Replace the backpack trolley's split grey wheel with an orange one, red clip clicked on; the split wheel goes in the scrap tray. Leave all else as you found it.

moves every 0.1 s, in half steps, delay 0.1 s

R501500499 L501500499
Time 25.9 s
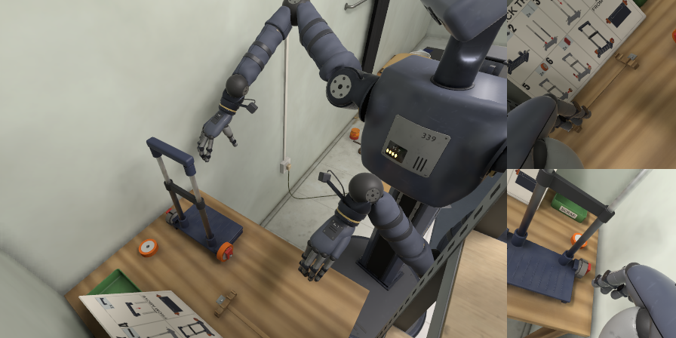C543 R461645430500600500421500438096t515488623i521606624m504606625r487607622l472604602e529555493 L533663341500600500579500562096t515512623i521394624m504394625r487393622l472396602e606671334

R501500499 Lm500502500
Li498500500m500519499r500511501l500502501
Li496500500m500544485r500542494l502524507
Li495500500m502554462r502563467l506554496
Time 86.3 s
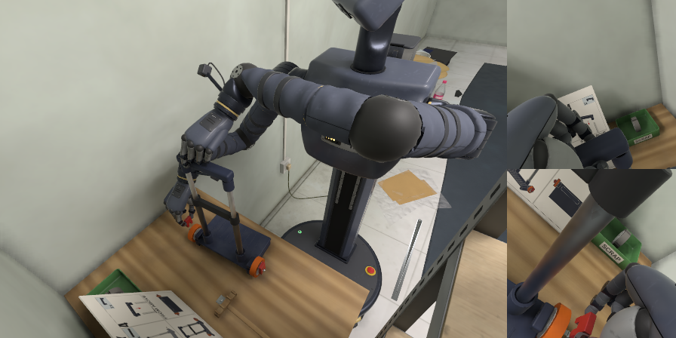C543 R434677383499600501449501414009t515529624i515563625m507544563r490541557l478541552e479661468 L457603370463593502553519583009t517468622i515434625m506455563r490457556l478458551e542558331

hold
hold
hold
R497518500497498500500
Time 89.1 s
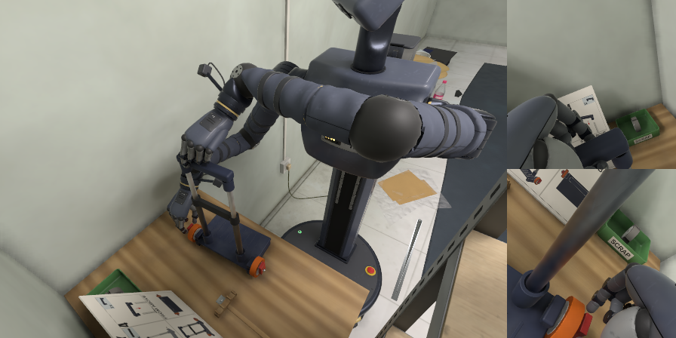C543 R434685383500600499450499414016t515525624i515569626m506543573r490540563l478539556e483662470 L457603370463593502553519583009t517468622i515434625m506455563r490457556l478458551e542558331

Rt500507500
Rt500505498i501491497r500500499
Rt501507497i502489496m500500498r500500498l500500498
Rt500501500i500501500m499500500r499500500l500500501
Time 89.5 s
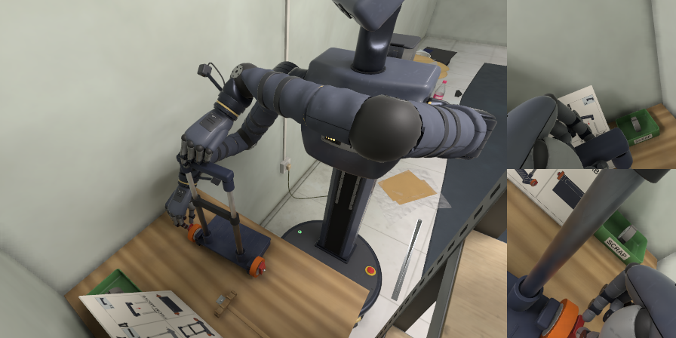C543 R434682383500600501449501414000t515536624i516555625m507544574r490540566l479539559e481661469 L457603370463593502553519583009t517468622i515434625m506455563r490457556l478458551e542558331

R497504497t500505499i500496499m499500500r499500500l501500500
Rt502517494i503485493m500500498r500501498l500500498
R497504500t504528486i506473484m501500497r501500497l501500497
R497506500t499497502i499506502m500500501r500500501l500500501
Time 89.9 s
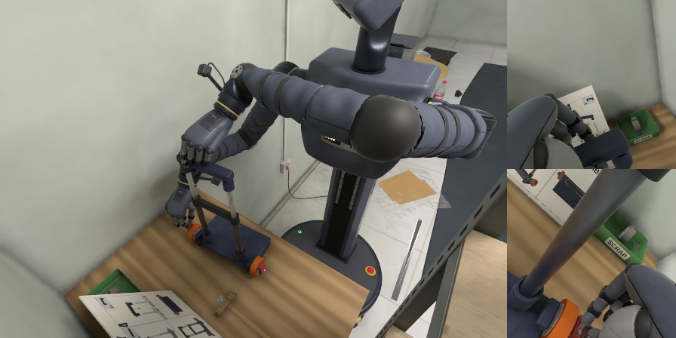C543 R434682383500600501449501414000t516540623i517551624m506544573r490540565l479539559e481661469 L457603370463593502553519583009t517468622i515434625m506455563r490457556l478458551e542558331

R499514501t500497501i500504502m500500502r500500502l500500502
R500520503t500498500i500503501m500500499r500500499l500501500
R501530504t501507497i501494497m500500497l500500498
R501538507t501513495i502489495m500500497r500500497l501500497
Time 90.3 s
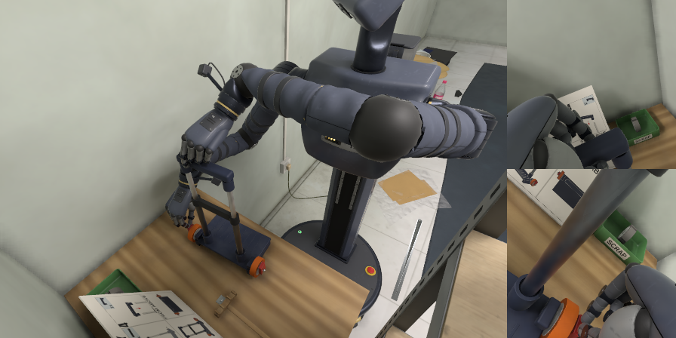C543 R434683383500600500449499414000t515540623i517552624m506544573r490540565l479539559e481661470 L457603370463593502553519583009t517468622i515434625m506455563r490457556l478458551e542558331

R501542507t502518493i503484493m500500497r500500497l501500498
R501546507504500496500t503525488i504476487m500500497r500500497l501501498
Rt504527487i505475486m500500497r500500497l500500498
Rm500500497r500500497l500500498
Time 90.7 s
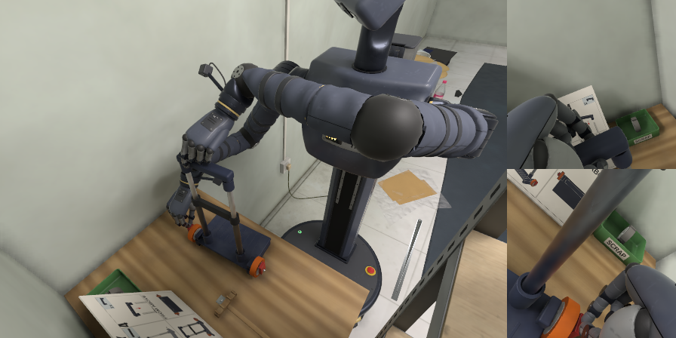C543 R434683384499600498449498414000t515542622i517551623m506544568r490540561l479540555e483661471 L457603371463593502553520583008t517467622i515433625m506455563r490457556l478458551e542558331

Rt504524488i505476487m500500497l500500498
Rt504521490i504479489m500500497r500501498l500501498
Rt504518492i503482491l500501498
Rt504516494i503484493m500501498r500501499
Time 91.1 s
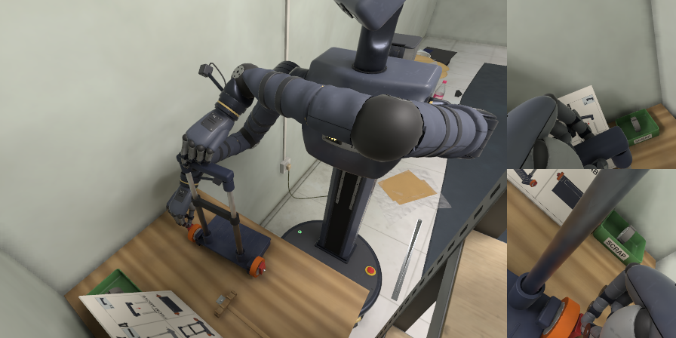C543 R434683384499600498449497414000t514543622i517551623m506544564r490541557l478541552e483661471 L457603371463593502553520583008t517466622i515433625m506455563r490457556l478458551e542558331

R500534503t503514495i502486494r499501499l500501499
R499520499t503513495i502487494
R499510496t502506498i500494497m500500502r500500501l500500501
R500500494t501492501i498507501m500500506r500499506l501497503
R497498494t501483502i497517502m500499510r500499505l501498507
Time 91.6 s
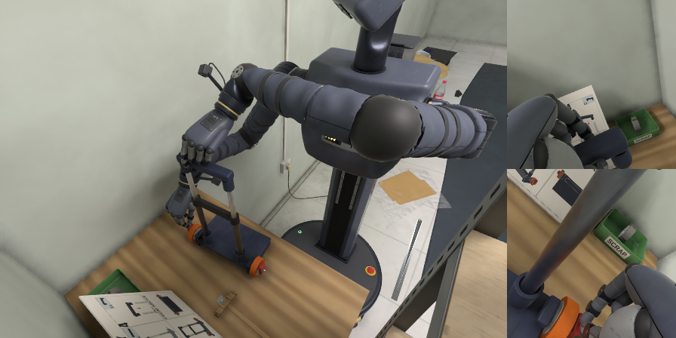C543 R434683383500600500449500414000t514543622i518551623m506545563r490542557l478542551e481661470 L457603371463593502553519583008t517467622i515433625m506455563r490457556l478458551e542558331

Rt501483502i498517502
Rm500499504r500500502l500500504
R497500500m500500502r500500502
Rr500500502l500500501
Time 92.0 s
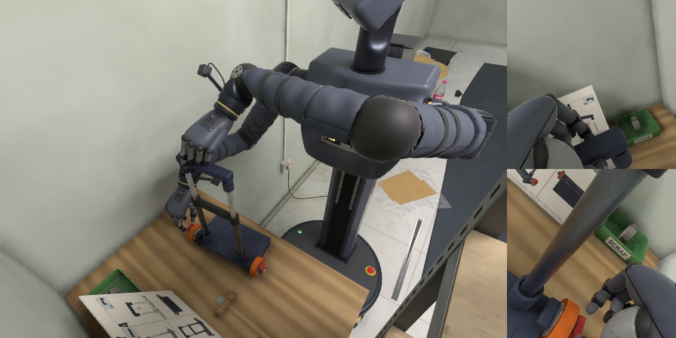C543 R434683383501600501449501414015t515526624i515568626m506544573r490541562l479539558e481661469 L457603370463593502553519583008t517467622i515433625m506455563r490457556l478458551e542558331

R499502499r500500502
R500514497r500500502
R500524497t500505500i500495500
R499528499i500494500
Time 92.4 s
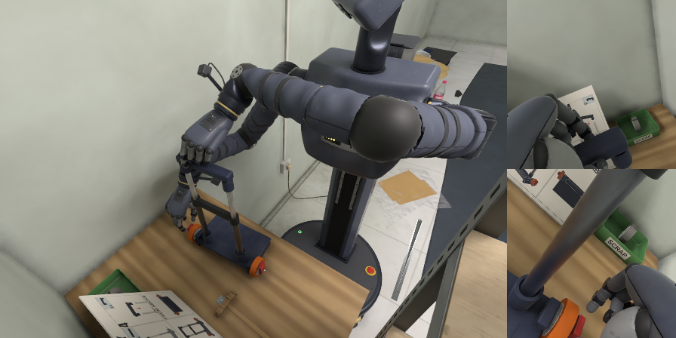C543 R434683383501600501449501414018t515524624i515570626m506544574r490540565l478539559e481661469 L457603370463593502553519583008t517467622i515433625m506455563r490457556l478458551e542558331

R497524497t500505500i500494500
R499516499t500505500i500494500
Rt501506498i501493498
Rt502518494i503482493m500500498r500500498l501500498
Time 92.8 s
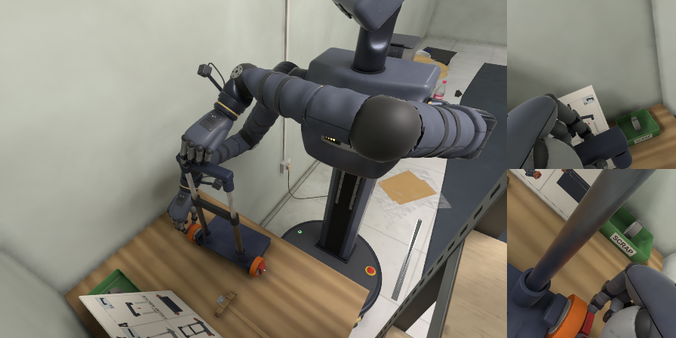C543 R434687383501600501449501414011t515528625i515564626m506544574r490541566l478539559e483662470 L457603370463593502553519583008t517467622i515433625m506455563r490457556l478458551e542558331

Rt503529488i505471486m500500497r500500497
Rt503532487i506468485m500500497r500500497l501500497
R499502499m500500497r500500497
R499498496m500500497r500500497l500500498
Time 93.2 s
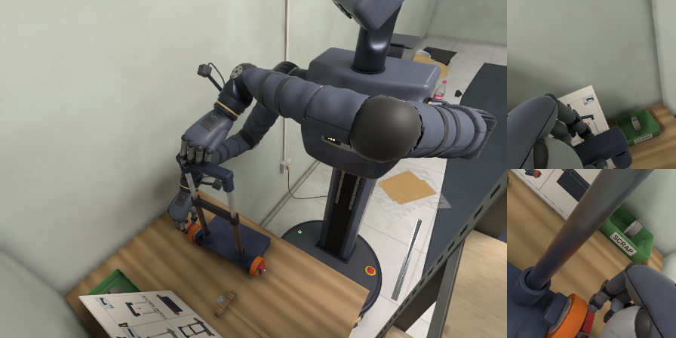C543 R434687383500600501449501414008t515530624i517563625m507544571r490540563l479539557e483662470 L457603370463593502553519583008t517467622i515433625m506455563r490457556l478458551e542558331

R496496496t504531486m500500497r500500497l500500498
R496496496t504532486m500500497r500500497l500501498
hold
Rm500500497r500501498l500501498
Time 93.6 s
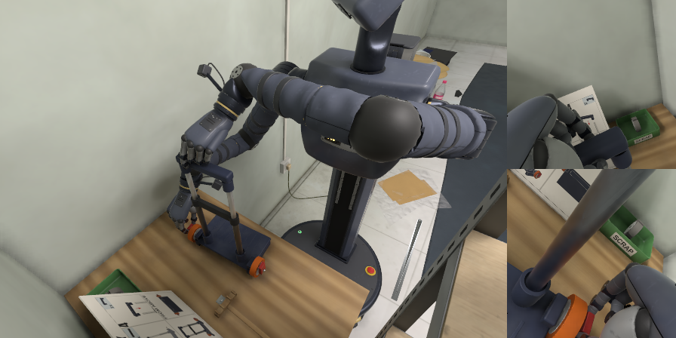C543 R434687383501600501449501414008t515530624i516562625m507544568r490540560l479539554e482662470 L457603370463593502553519583008t517467622i515433625m506455563r490457556l478458551e542558331

hold
Rm500500497r500501498l500501498 L497520500
R497500497e506504494 L497512500
R497504497 L499502501t503473488i507536485
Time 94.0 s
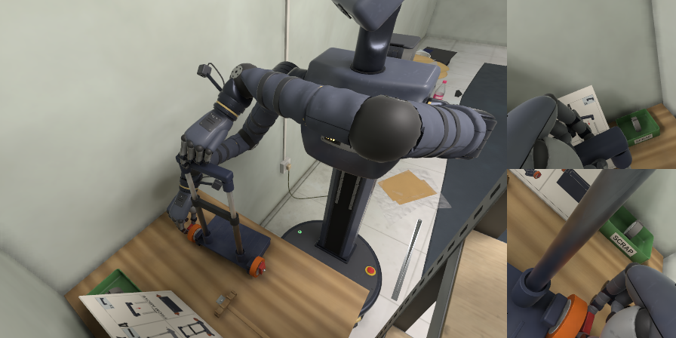C543 R434687383501600501449501414008t515530624i516562625m507544565r490541557l478541552e482662469 L457603370463593502553519583008t517467622i515433625m506455563r490457556l478458551e542558331

Rm500501499r499501499 L499502501t501490497i502513497
L499502499t500500499i500499500
Lt500501500i500497500
Lt500502500i500497500
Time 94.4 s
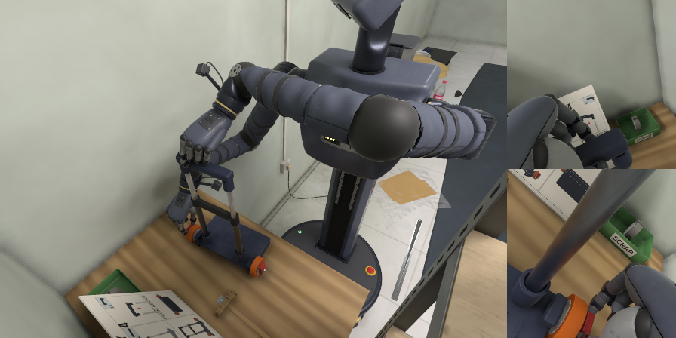C543 R434687382501600500449501414009t515530624i516562625m507545563r490542556l478541551e483662469 L457603370464593502553518583011t516469623i515432626m506455563r490457556l478458551e542558331

Lt500503500i500496500
Lt499510501i500494500m500501505r500502504l501502502
Lt499510501i500497500m500501506r500501504l501502506
Lt499507501m500500506r500502507l500501504
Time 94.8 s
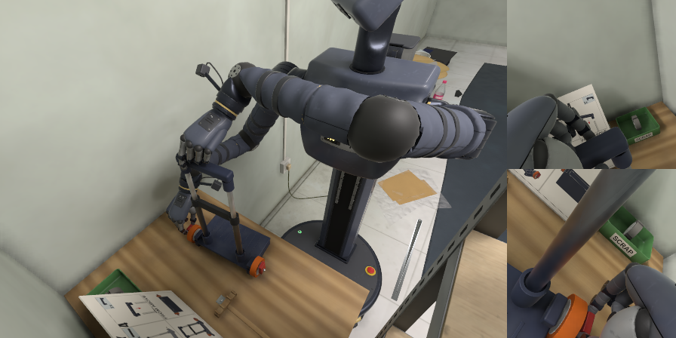C543 R434687382501600501449501414009t515530624i516562625m507545563r490542556l478541551e483662469 L457603370465593502553518583018t516474623i515427626m506455564r490458557l478459552e542558331

Lm500500506l500500502
Lm500501505r500501505l500500502
Lm500500502r500500502
R497502503 L500498500t500504500i500496500m500500502r500500502
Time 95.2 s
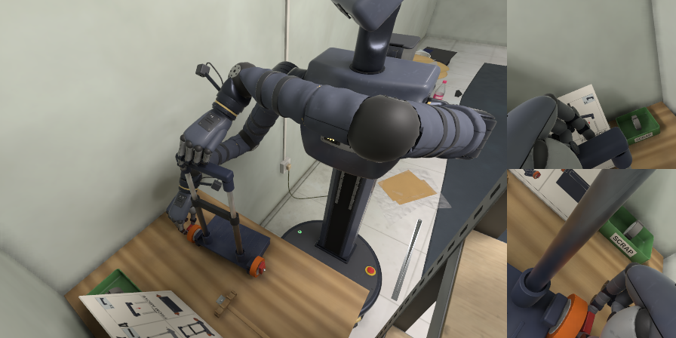C543 R434687382501600501449501414009t515530624i516562625m507545563r490542556l478541551e483662469 L456603370465593502553518583025t515481624i515426626m506456572r490460564l478460556e542558331

R487502510500502500500 L500482500t500512500i500488500l501500502
R475502520500504500500 L501462501t500520500i500480500e508478506
R466502528500506500500 L513450507t500524500i500476499e521452513
R465502530 L527446513t500520499i501481498e528442514
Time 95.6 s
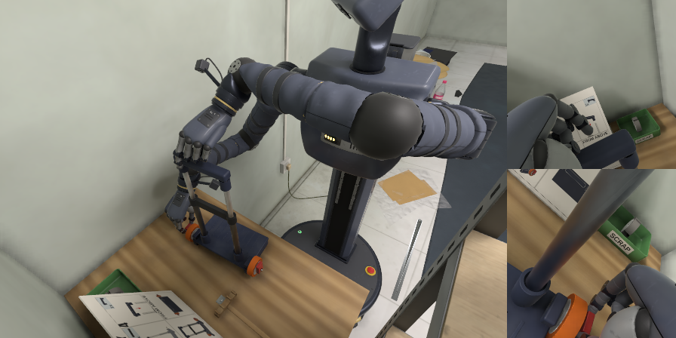C543 R431687384501600500448501415009t515530624i516562625m507545563r490542556l478541551e482662470 L457599370464593502553518583043t515492624i515413626m506456574r490460566l479461559e543556331

R465502530500504500500 L545450520e540434514
R465502530500506500500 L558456521e547430516
R465502530500506500500 L552468518e544438518
R463502528501506501500 L535478513e531462511
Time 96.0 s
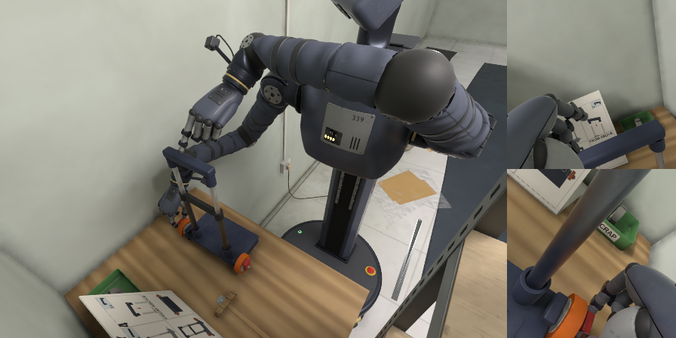C543 R424687390501600500445501417008t516530624i516562625m507545563r490542556l478541551e481660472 L465589374464593502553518583071t515512623i515394624m506456574r490460566l479460559e551542335

R466502525 L516490507
R470502521500504500500
R482502513 L499500499
L500500500
